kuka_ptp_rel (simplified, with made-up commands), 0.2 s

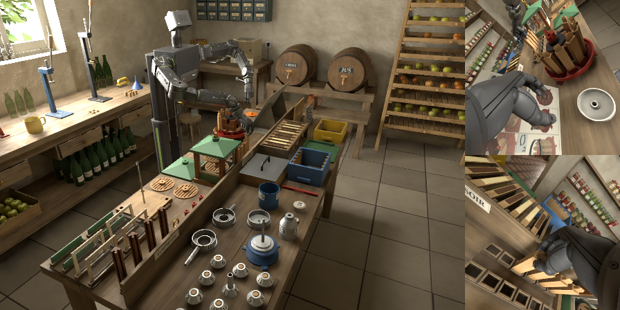R joints 75 40 -93 80 48 -51 58, 643 -206 155, 0 0 -100, 100 -1 0, 11, tips 13 26 104, 20 50 105, 5 50 105, -9 36 47, -18 35 43. L joints 99 73 -124 116 100 -32 -31, 431 244 179, 0 0 -100, -48 88 0, 47, tips 12 -9 105, 20 -68 105, 5 -69 106, -8 -34 56, -18 -33 50. Torso joints 840. Base. Camera 1334 -1715 907, -41 78 -47, 89 46 -2

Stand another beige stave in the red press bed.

R: PTP_REL {A1 1.10, A2 -1.19, A3 -0.38, A4 6.83, A5 -3.26, A6 -7.15, A7 8.76}
R: GRIP(0.0)
L: PTP_REL {A1 0.12, A2 0.03, A3 0.06, A4 0.03, A5 0.06, A6 -0.16, A7 0.04}
L: GRIP(47.3)
SET_torso({t1 -1.0})
